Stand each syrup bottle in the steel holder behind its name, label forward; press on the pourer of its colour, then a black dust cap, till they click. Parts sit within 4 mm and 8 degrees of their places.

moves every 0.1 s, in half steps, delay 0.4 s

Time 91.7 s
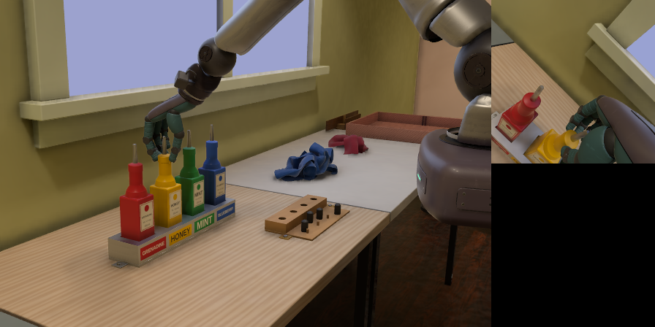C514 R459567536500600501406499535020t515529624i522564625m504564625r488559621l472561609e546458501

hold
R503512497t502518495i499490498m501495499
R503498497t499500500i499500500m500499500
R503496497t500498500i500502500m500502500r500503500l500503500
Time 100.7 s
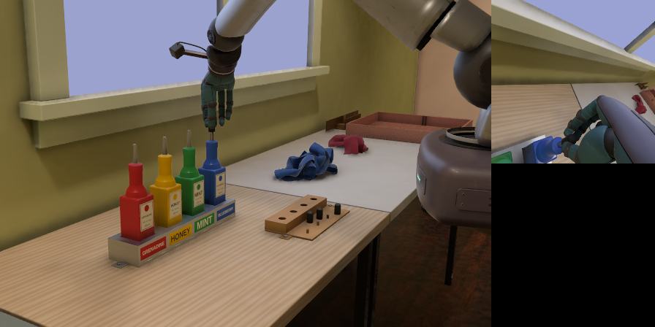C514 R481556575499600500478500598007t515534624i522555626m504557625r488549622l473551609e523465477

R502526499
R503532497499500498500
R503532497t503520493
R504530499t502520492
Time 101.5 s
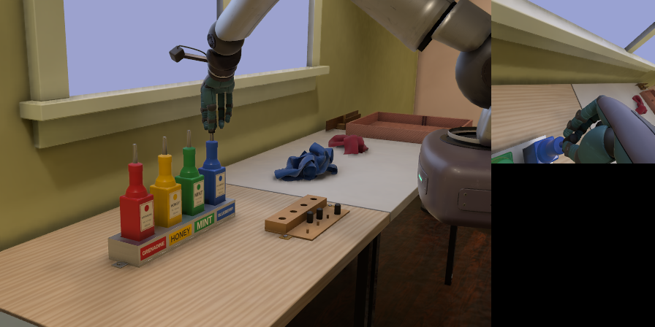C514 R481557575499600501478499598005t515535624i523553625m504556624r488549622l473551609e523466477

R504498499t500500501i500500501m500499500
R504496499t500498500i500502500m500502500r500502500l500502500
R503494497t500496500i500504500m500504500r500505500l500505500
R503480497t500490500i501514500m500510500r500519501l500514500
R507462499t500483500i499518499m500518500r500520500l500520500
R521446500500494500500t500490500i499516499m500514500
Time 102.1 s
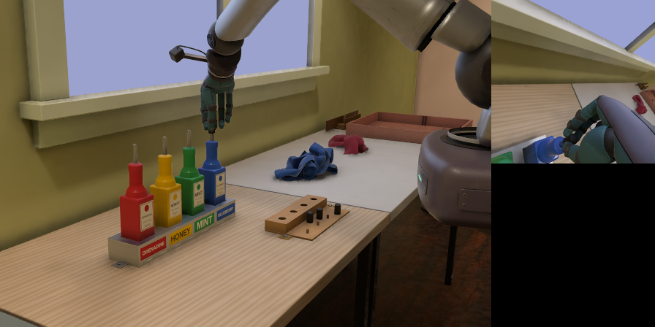C514 R481557575500600500478500598007t515534624i523554626m504556625r488549622l473551609e523466477

R542446503500488500500t500496500i498508499r500509499l501510500
R572482506500480500500i499502500m500501500r500505500l500506500
R596524509500474500500m500499501
R611560512500470500500
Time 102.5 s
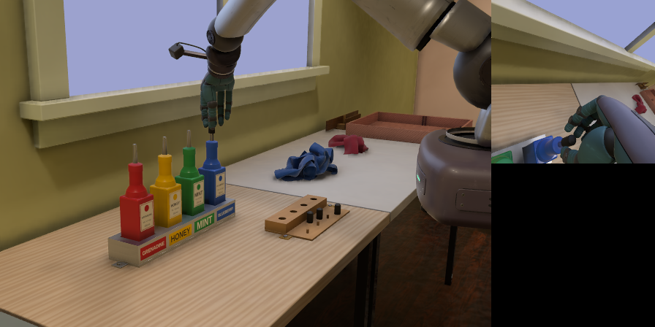C514 R481555575500600500478500598027t515524624i523566626m504566625r487564622l472564610e524465477

R616574511500468500500
R617578509500466500500
R619578508501466502500
R617576509501466502500
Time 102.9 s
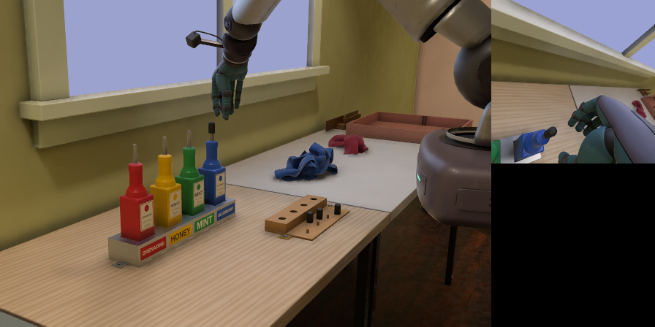C514 R490551576500600500470500595039t515520624i521574625m504574625r487574622l473575610e532456480

R617576509501466502500
R617576509501466502500
R617576509501466502500
R617576512500466503500
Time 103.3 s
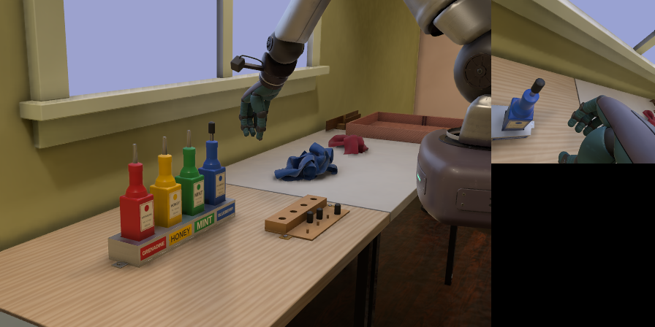C514 R509564578501600499453501588039t515520624i521573625m504573625r487574622l473576610e552451497

R617576512500466503500
R618576511500468503500
R617576509501468502500
R609574509501472502500
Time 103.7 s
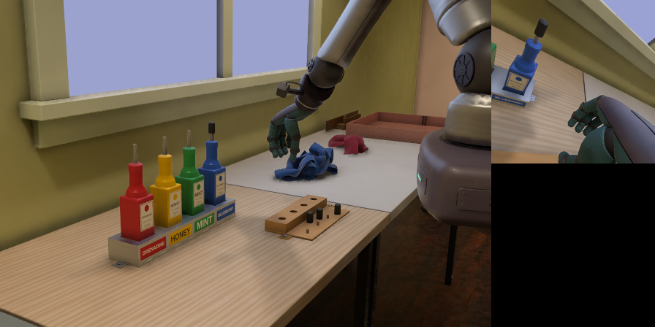C514 R528577580501600500437501577038t515520624i521573625m504573625r487574622l473576610e581456516

R593572506500474500500
R568564505500482500500
R542552503500488500500
R521532500
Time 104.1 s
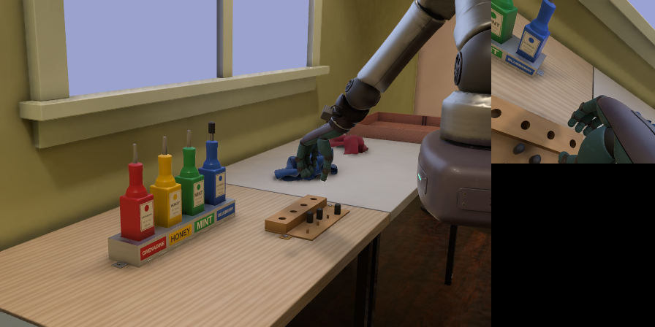C514 R549591582500600500422500562038t515520624i521573625m504573625r487574622l473576610e615475526

hold
hold
R500502497
hold
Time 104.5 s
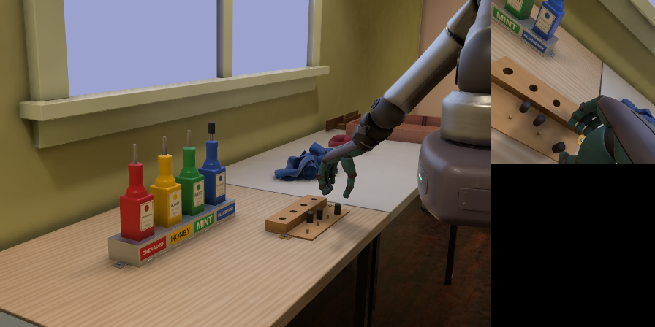C514 R559600584500600500416500554038t515520624i521573625m504573625r487574622l473576610e624484526

hold
hold
hold
R497498497
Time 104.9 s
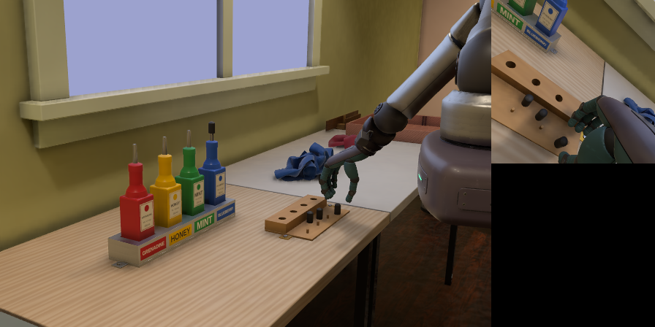C514 R560602584500600500416500554038t515520624i521573625m504573625r487574622l473576610e626487527

hold
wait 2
R499512498t500505500i500496500m500495500r500495500l500496500
R499526498
R500534497i500496500m500495500r500495500
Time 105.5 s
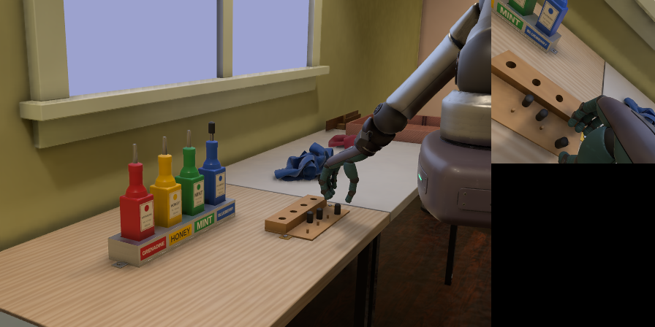C514 R560602584500600500416500554038t515520624i521573625m504573625r487574622l473576610e625487527

R502534499t500504500i500496500m500494500r500495500l500496500
R502524499i500496500m500495500r500495500l500495500
Rt500503500i500496500m500494500r500495500
Rt500503500i500496500m500494500r500495500l500495500
Rt500504500i500496500m500494500r500495500l500494500
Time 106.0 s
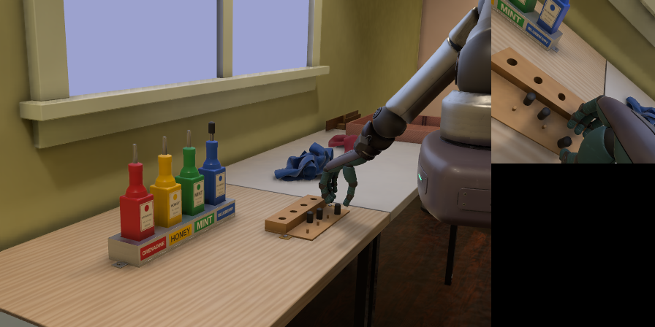C514 R559606583500600500416500554030t515524624i521570625m504568625r488569622l472572610e625489528

Rt500504500i500496500m500494499r500495500l500494500
R500496497t500504500i500496500m500499499r500494500l500494500
R500480497t500504500i500496500r500494500l500494500
R500460497t500504500i500496500r500494500l500494500
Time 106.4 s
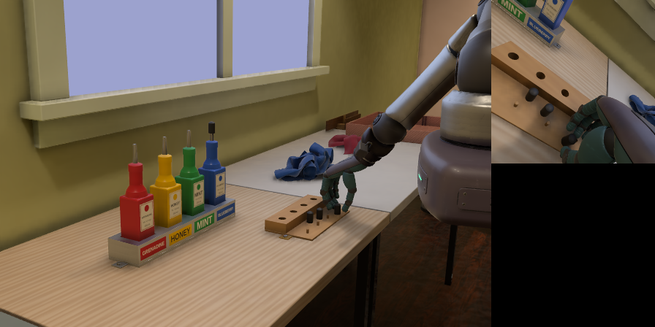C514 R560609584500600500416500554021t515527624i521565625m504561626r488563622l472567610e626492528

R496434498t500504500i500495500r500495500l500494500
R485418495t500499500i500497500
R460410487t500504499i500498499m501499500r500501500l501500499
R432412477t501508497i499498498m501498499
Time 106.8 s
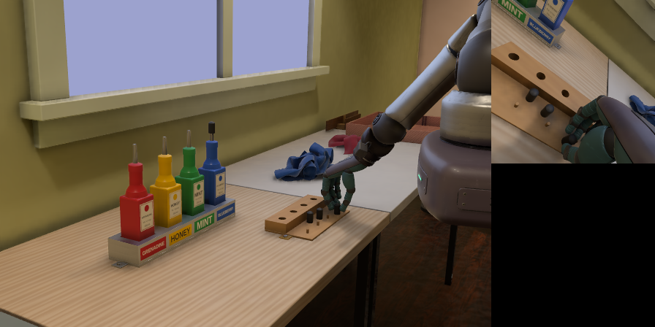C514 R560608583500600500416500554012t515532624i521560625m504559625r487556622l472559610e626491528

R406418468t501508498l500502500
R389426464t501508498i499496499m500497499r500500499l500500501
R379430462t501508498i500495499m500496499r500499500l500499500
R377432459
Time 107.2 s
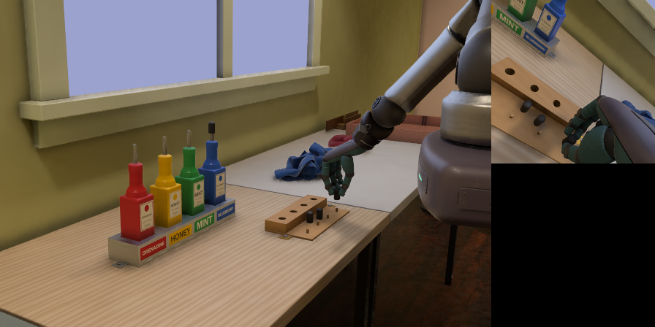C514 R557597583500600500416500554011t515533624i521557626m504559625r487552622l472554609e624481525

R377430459
R377432459t500507498
R377432459
R377432459
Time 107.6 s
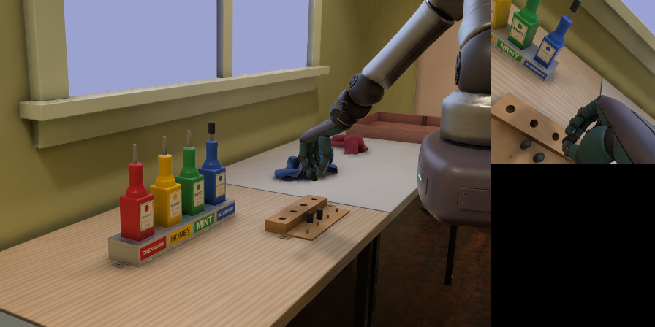C514 R541584578500600500416500554008t515535624i521558625m504559625r487553621l473555610e610469523

R377430459
R377430459
R377430459
R378430461
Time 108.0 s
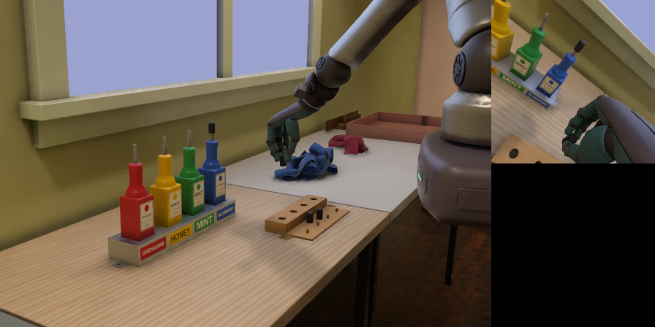C514 R521574572500600500416500554008t516535624i521558625m504559625r487553622l473554609e592459519

R378430461
R379430459
R385436460
R396446463
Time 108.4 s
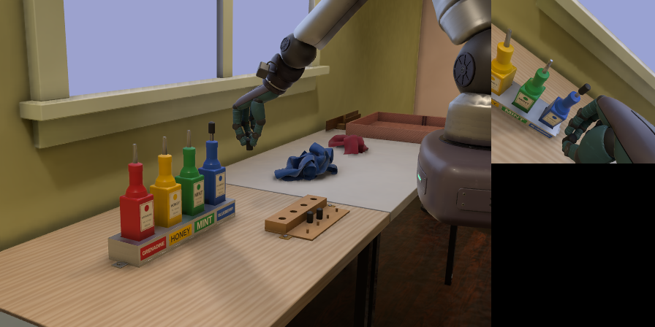C514 R498561565500600500416500554008t516535624i521558625m504559625r487553622l473554609e571451507

R420470472
R446492481
R471504491
R488504495
